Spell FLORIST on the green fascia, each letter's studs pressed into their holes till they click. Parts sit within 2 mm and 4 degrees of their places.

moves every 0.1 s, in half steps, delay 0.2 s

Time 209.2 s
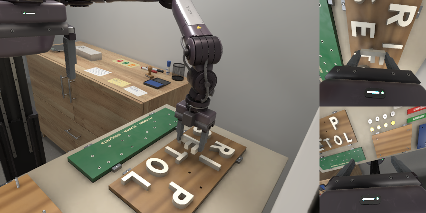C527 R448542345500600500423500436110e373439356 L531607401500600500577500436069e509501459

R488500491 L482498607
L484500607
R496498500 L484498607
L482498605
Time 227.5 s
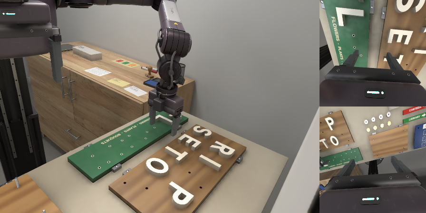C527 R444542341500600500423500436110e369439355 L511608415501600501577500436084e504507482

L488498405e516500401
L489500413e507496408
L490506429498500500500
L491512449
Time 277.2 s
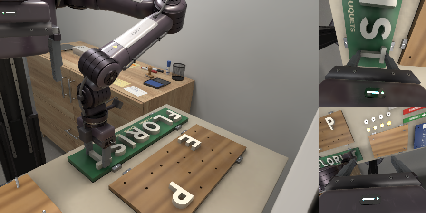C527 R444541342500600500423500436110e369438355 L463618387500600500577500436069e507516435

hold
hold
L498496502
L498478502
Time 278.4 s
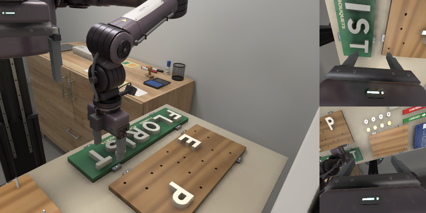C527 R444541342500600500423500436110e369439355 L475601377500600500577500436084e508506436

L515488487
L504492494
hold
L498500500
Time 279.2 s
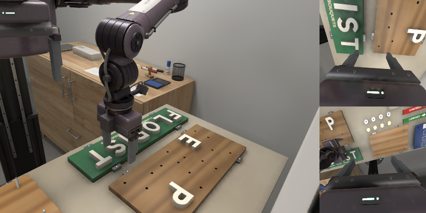C527 R444541342500600500423500436110e369438355 L481598371500600500577500436084e507502434

L498500502
hold
hold
hold
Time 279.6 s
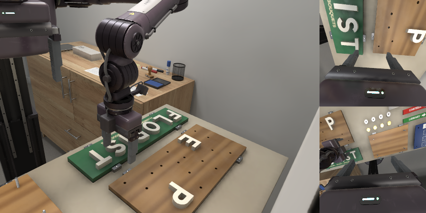C527 R444541342500600500423500436110e369438355 L481598371500600500577500436084e507502434

hold
hold
hold
hold
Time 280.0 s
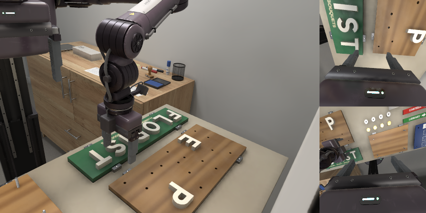C527 R444541342500600500423500436110e369438355 L481598371500600500577500436084e507502434

done
